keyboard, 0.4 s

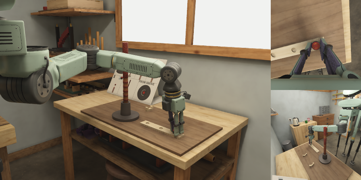R 170 404 907, 13 99 8, 51 0 -86, 26. Base. Camera 1190, 0 25 97, 100 0 0

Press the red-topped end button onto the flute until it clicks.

> a1 r22 w1 x11
